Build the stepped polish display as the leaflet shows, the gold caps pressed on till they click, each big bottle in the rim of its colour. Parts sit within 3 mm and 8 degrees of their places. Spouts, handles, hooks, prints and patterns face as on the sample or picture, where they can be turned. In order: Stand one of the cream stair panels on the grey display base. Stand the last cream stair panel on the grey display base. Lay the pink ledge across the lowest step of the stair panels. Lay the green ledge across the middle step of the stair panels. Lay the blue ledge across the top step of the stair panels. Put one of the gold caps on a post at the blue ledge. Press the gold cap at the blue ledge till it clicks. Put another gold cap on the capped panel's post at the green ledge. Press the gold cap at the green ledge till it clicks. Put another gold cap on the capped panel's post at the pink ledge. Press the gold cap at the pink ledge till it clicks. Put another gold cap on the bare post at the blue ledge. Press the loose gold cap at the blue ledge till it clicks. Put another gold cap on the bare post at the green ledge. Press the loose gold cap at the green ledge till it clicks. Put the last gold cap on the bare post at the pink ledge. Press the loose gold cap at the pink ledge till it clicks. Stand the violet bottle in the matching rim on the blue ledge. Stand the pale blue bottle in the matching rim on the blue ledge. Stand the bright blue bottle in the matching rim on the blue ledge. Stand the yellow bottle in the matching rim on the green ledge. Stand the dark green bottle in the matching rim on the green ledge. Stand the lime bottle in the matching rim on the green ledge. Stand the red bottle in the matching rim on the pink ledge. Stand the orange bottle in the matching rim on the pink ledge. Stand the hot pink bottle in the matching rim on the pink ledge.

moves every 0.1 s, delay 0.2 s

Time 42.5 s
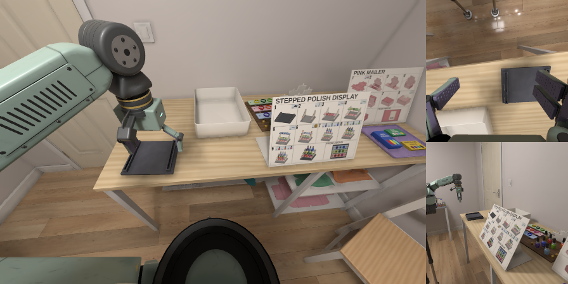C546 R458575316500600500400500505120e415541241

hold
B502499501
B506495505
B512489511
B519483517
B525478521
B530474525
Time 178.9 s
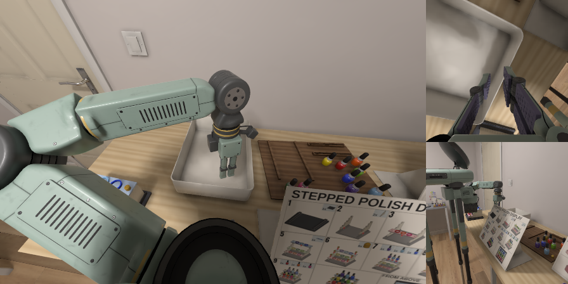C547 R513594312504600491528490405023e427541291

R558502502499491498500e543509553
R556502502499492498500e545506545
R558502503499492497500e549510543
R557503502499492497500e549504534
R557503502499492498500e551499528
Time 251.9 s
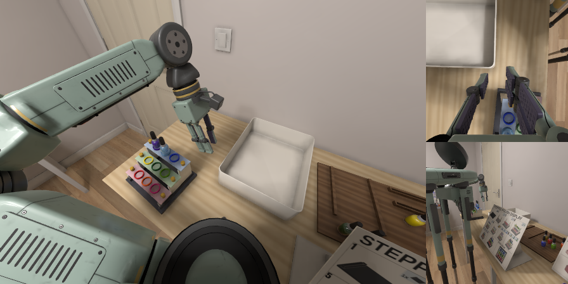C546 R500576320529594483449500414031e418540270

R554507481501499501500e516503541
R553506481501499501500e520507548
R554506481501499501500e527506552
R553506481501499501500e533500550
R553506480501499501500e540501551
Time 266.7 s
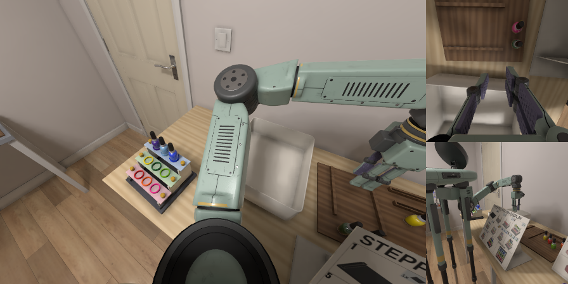C547 R602583296503600498456500410031e518540328

R556502489
R556504489
R554505489
R554507489501500500500
R553511490
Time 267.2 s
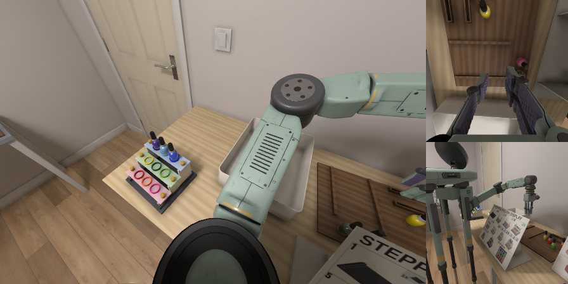C547 R632584289501600499456499410031e547541315

R553516490
R548523492501500499500
R543529493
R531533496
R518532499
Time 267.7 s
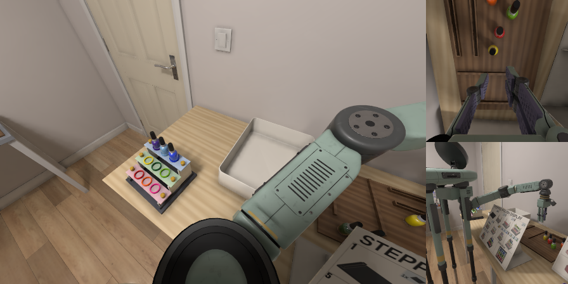C546 R658594283499600500456499410031e570549295

R508524503
R503515503
R500507502
hold
R500500501500500500500
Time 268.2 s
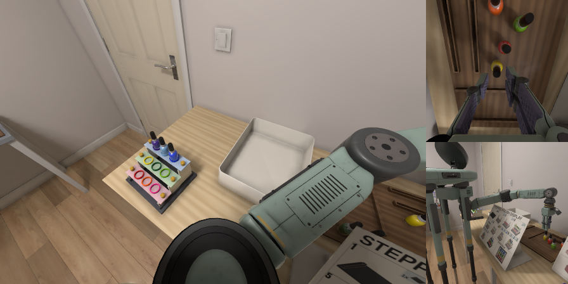C546 R663605282500600500456500410031e573555293

hold
hold
R500506500
R500512499
R500518500
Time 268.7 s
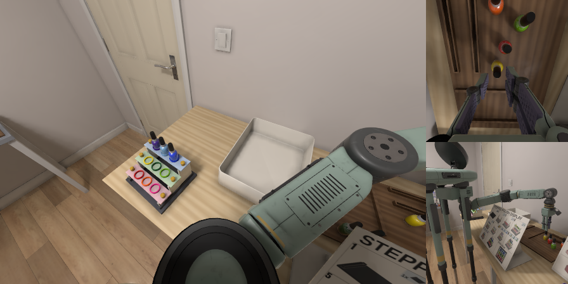C546 R663606282500600500456500410031e573556293

R500520500
R499517500
R500510499
R500504500
hold
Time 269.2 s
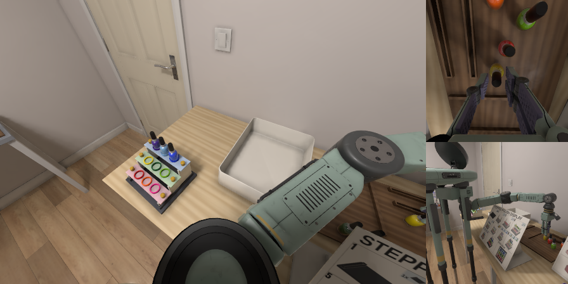C547 R662614282500600500456500410030e573559295

hold
R500500500500500500469
hold
hold
hold
hold
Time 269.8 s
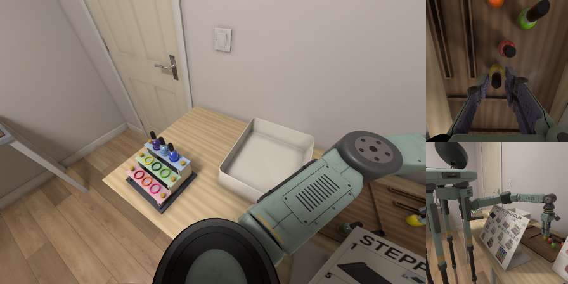C546 R662615282500600500456500410019e573560295

hold
hold
hold
hold
hold
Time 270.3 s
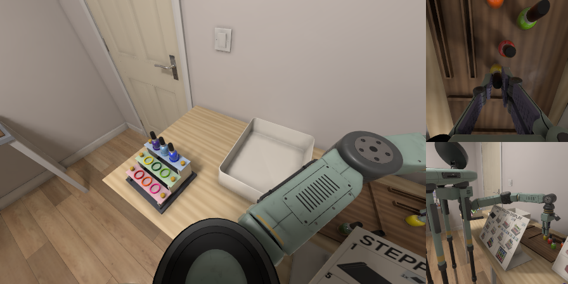C546 R662615282500600500456500410015e573560295

R499492500
R496484501
R484475503e486481513
R471471506
R458474509
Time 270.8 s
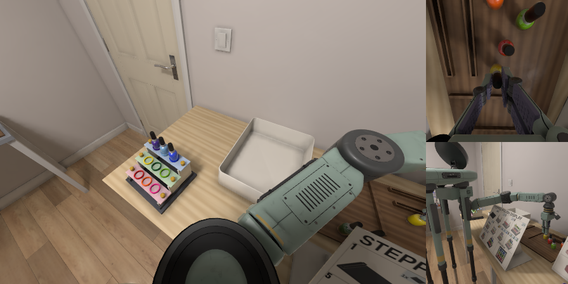C546 R661610282500600500456500410015e571556297

R450479510
R446484511
R445485510
R445487510
R444487509
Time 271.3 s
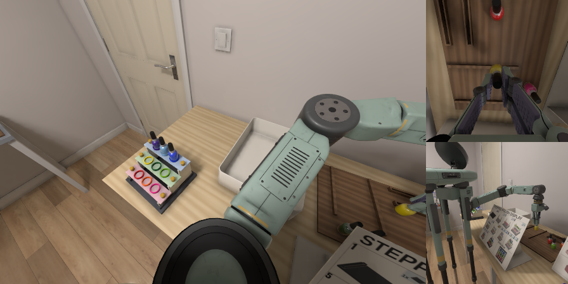C547 R638599287501600501456501410015e549545316

R444487509
R446487509
R445487509
R445487508
R445486508
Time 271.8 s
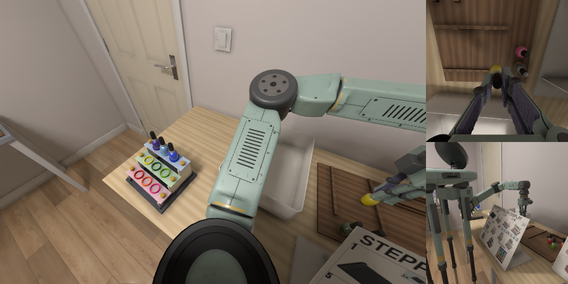C546 R609592292501600500456501410015e522539327

R446487509
R445487509
R445487508
R445487508499500502500
R445487509
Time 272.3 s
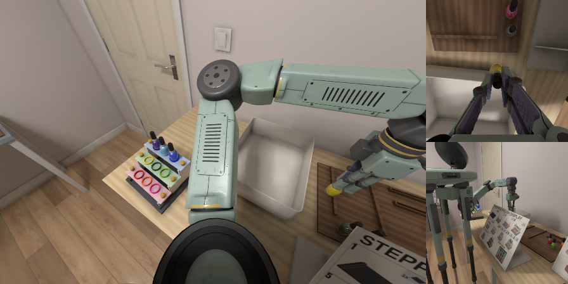C547 R577584297501600500456501410015e494538329

R445487509
R445487509e449514492
R444486509e447514488
R446487510e444503477
R446487510e443500470
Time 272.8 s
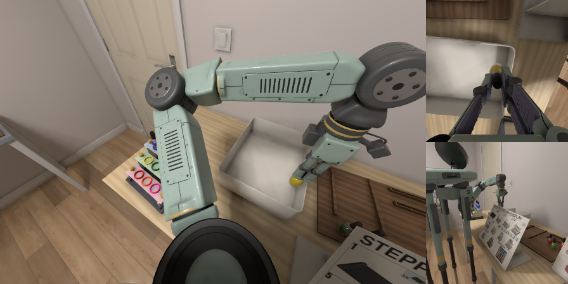C547 R549577302500600500456500410015e466543325

R445487510e442497461
R446487510e444494453
R445486511e448493447
R445486511e453494443
R446488512e460492439
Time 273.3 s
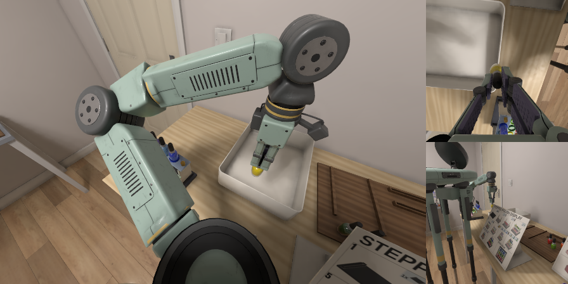C547 R523571306500600500456500410015e436542304

R446489512e468496443
R445489513e474497444
R445491514e481493443
R445492514e487490445
R445494515500500501500e491493452
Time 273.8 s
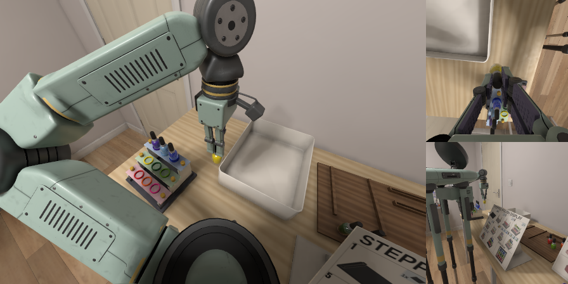C547 R495565313500600499456499410015e419540274

R445496516e494498464
R446499517e496500471
R445502518e497501476
R447506518e498501482
R448511519e499501485
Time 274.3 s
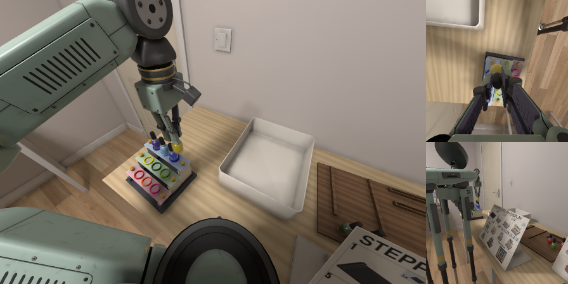C547 R466563321500600499456499410015e416539255

R452518518e497507491
R456525517e495512496
R465534515e497506494
R473540512e497507493
R483538508
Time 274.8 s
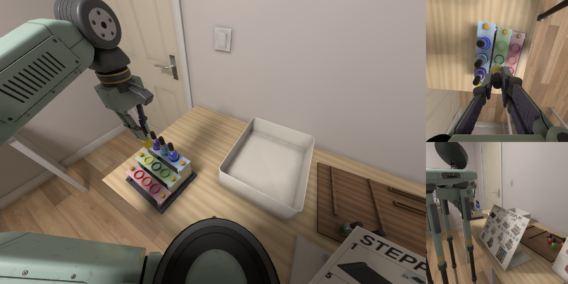C547 R439575330500600498456499410015e414542249

R491535505
R497526503
R499515501
R500507500
hold
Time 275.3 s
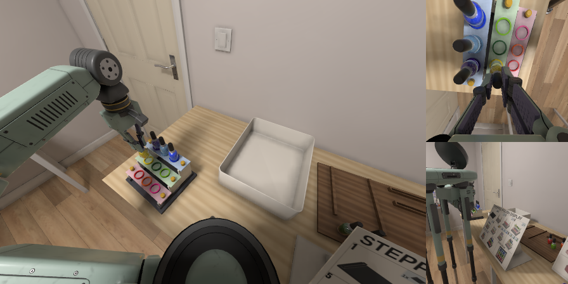C547 R434590333500600499456499410015e412548248

hold
hold
R500502501499500500500
R500505501
R500507501
R501508500
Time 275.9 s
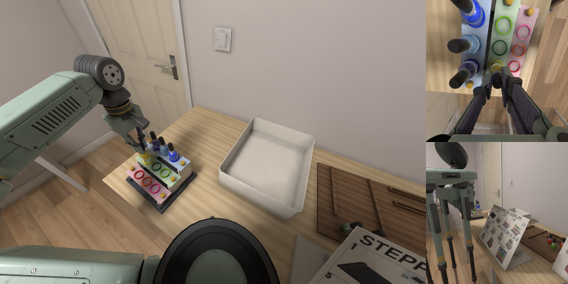C546 R434591333500600498456498410015e412549248

R501507500
R500506500
hold
R500501500
hold
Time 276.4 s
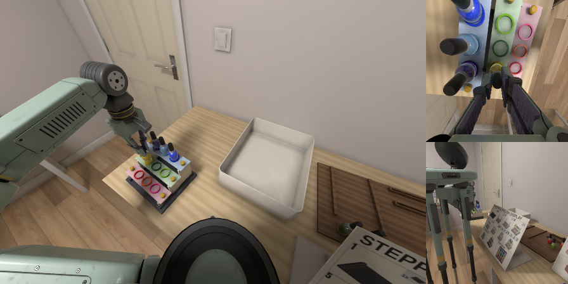C547 R434595333500600498456498410015e411551248

hold
R500500500500500500512
hold
hold
hold
R500496500
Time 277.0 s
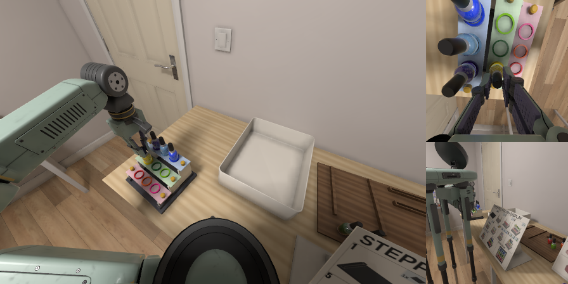C546 R434595333500600498456498410026e411551248

R500488500
R502478500
R504468499
R511466496
R522470492
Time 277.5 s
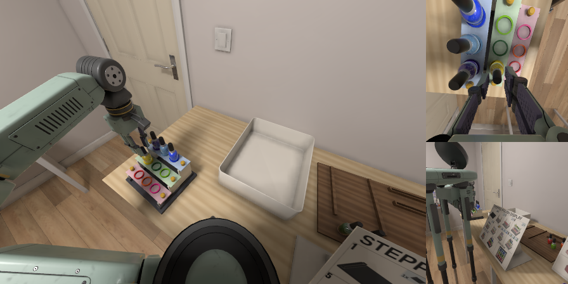C547 R435586333500600499456498410027e413546249

R534477489500500500508
R545485485
R551493483
R553499482e502495507
R555504482e500500513
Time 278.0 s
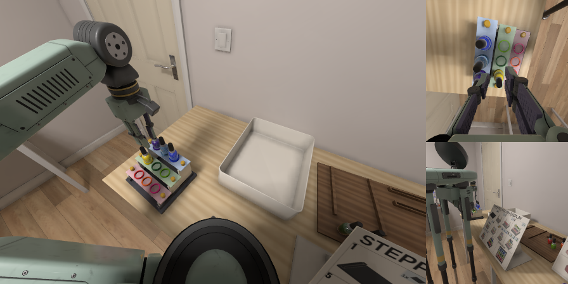C546 R451576327499600499456498410034e416539249

R555507482e499503518
R554508482e500504525
R553508483e502501527
R554508483e505502536
R554508482e509496535
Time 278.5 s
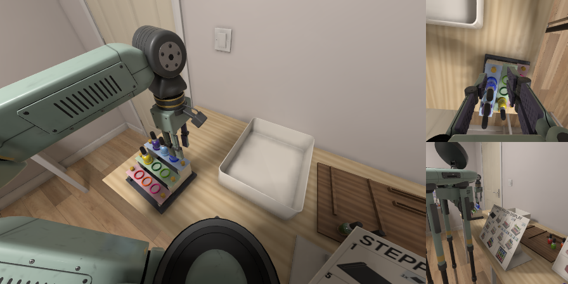C546 R479578318498600499456498410035e417538260

R553508482500500498500e514489533
R553507483e517494543
R555507482e522501557
R555509483500500499500e529502560
R554508483e536504562
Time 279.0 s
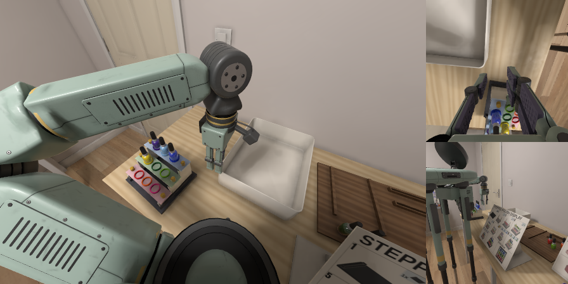C546 R510582308499600499456499410035e425535282

R554508482e544508565
R555508482e553510565
R554508482e558506555
R554507482e563505548
R554507482e566506541
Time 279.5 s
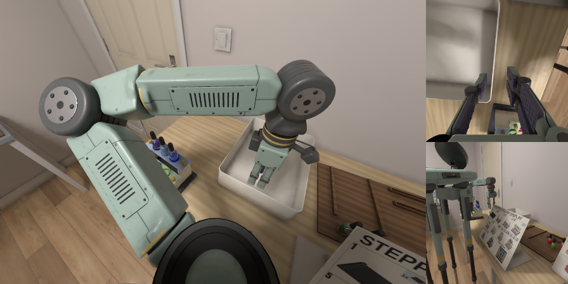C547 R535586299499600499456499410035e450537314

R555508482e569508534
R555508483e570510527
R555508482e568506518
R553507483e565507512
R554507482501500498500e565510507
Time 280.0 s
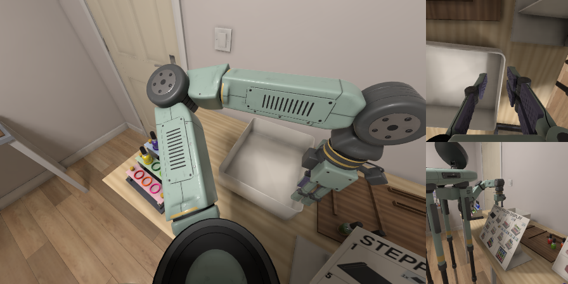C547 R566590289498600499456499410035e486540330

R554508482e562506500
R552511483
R550514485
R545519487
R533523491
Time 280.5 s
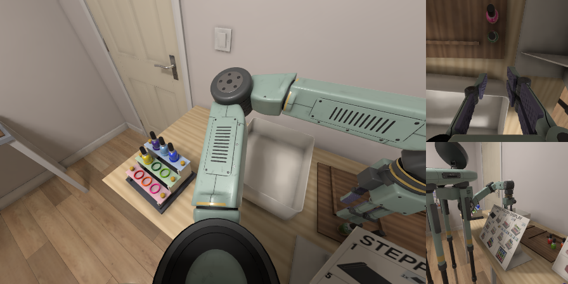C546 R593595279499600500456500410035e518542329

R518522495
R508517499
R502511501
R500505501
R500501500
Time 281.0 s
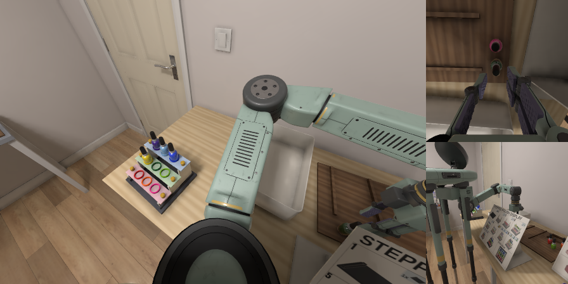C546 R602604276500600500456500410035e528545327

hold
hold
R500506500
R500512500
R500518500
R500520500
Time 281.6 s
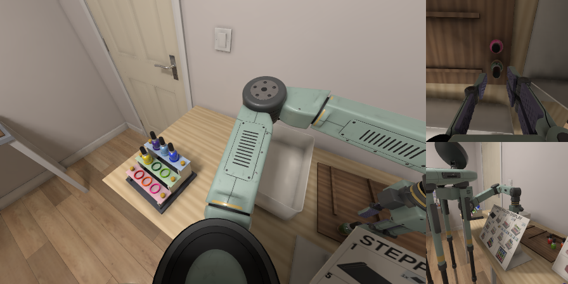C546 R602608276500600500456500410035e528546328

R500517500
R500510500
R500504500
hold
R500500500
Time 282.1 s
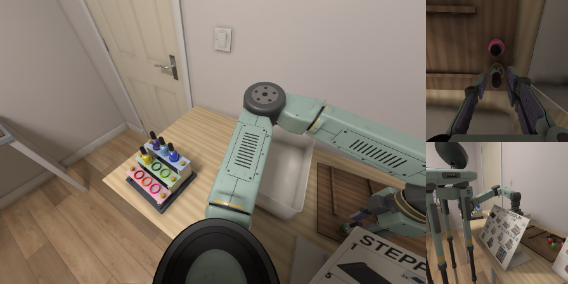C547 R602614276500600500456500410035e528549328

R500500500500500500465
hold
hold
hold
hold
hold
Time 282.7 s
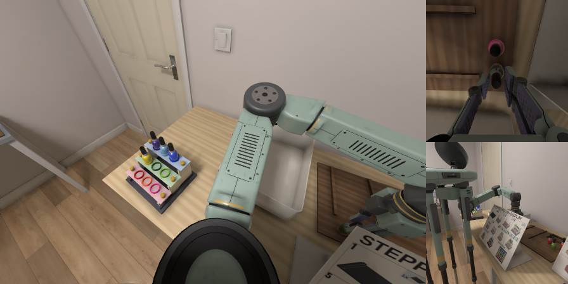C546 R602615276500600500456500410018e529549328

hold
hold
hold
hold
R500493500
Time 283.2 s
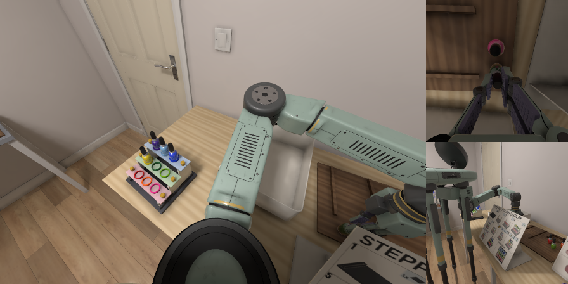C546 R602615276500600500456500410015e529549328

R498483500
R493470503
R486460506
R476458510
R466461514
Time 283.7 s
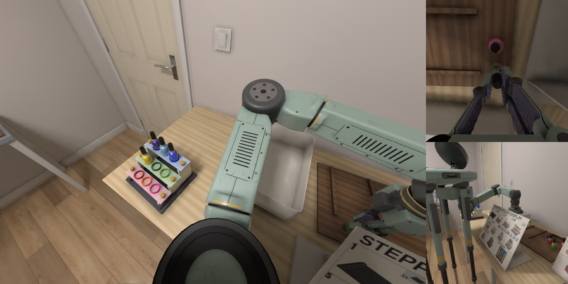C546 R601606277500600500456500410015e524544328

R459469517
R455475517e453499507
R451481517
R448485517
R447488517
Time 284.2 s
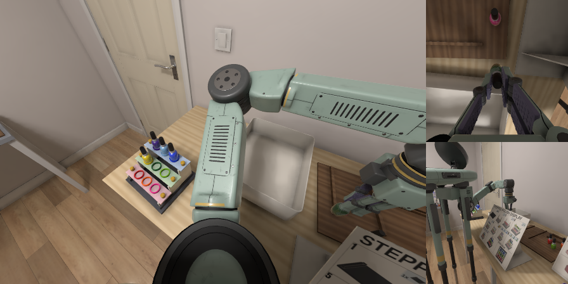C546 R578587286501600500456501410015e500541331

R447490516
R446493516
R446495515e438506484
R445496515e432498473
R446497513499500502500e433498467
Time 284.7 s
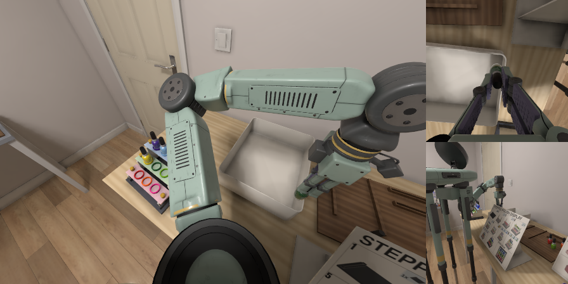C547 R550582294501600500456501410015e469546328

R446498513e435501461
R444498514e437503454
R445497513e441501446
R445497513e444498436
R446498513e453495431
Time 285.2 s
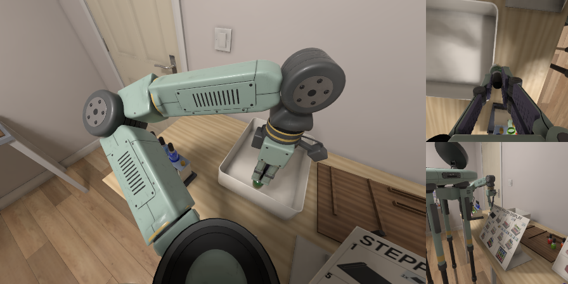C547 R521581301500600499456500410015e435547306

R445497514e461495429
R445497514e471494429
R445497515e479498437
R445498515e487497443
R445498516e493493447
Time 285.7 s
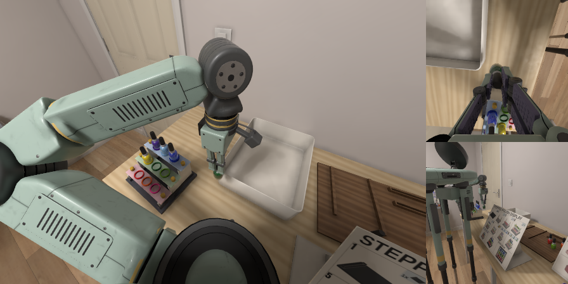C546 R496579308500600499456499410015e416545270

R446497517500500501500e495497458
R446498518e499496466
R446501519e499499474
R448503519e502495478
R450509519e500501486
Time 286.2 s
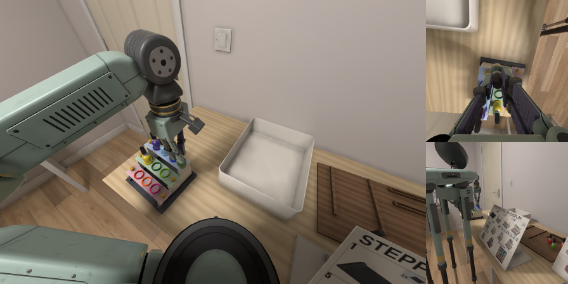C547 R465578317500600498456499410015e413544249

R455516519e497509494
R466523515
R479526510
R490521506
R497515503
